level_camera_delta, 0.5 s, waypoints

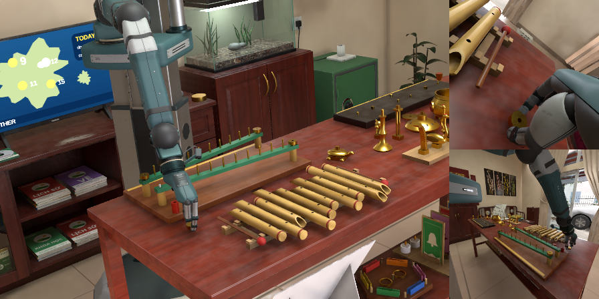R -160 748 1445, 0 100 0, 33 0 -94, 11, tips 15 29 124, 15 65 125, 7 44 66. Base. Camera 1551, -4 36 93, 100 10 0

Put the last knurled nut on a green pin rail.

R488409517501501500489t501508498i502492498m500501496 B500500500
